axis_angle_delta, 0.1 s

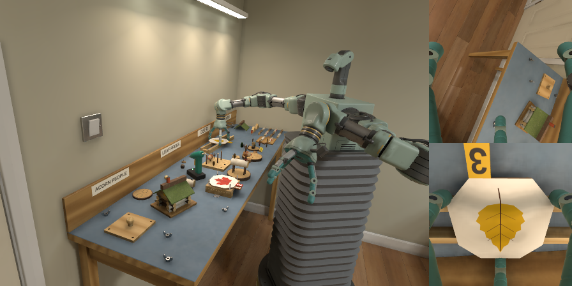R 438 -599 37, 0 0 -100, 92 39 0, 129, tips 0 -72 147, 62 36 147, -63 36 147. L 452 471 251, 52 33 -79, 67 41 62, 142, tips 0 82 147, 71 -41 147, -71 -41 147. Base. Camera 777 1127 597, -17 -93 -31, -99 16 5

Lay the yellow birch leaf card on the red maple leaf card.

right position: 0.0 0.0 0.0; gripper: 11.4; thumb: 0.0 -0.1 0.1; index: -0.1 -0.1 0.1; middle: 0.1 -0.1 0.1
left position: 0.0 0.0 0.0
base: 0.0 0.0 0.0
